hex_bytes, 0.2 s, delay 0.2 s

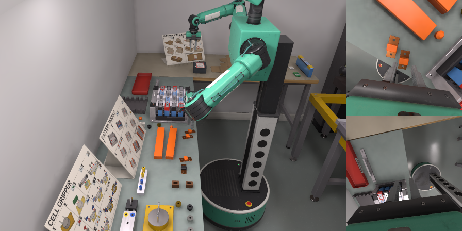R 162 705 2036, 1 100 0, 100 -1 -4, 26. L 122 997 1413, 0 100 1, -38 -1 93, 38. Base. Camera 1056, 1 55 84, 100 -1 0

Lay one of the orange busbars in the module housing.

800800800800800800C3A80180689E800800800A6D800800800
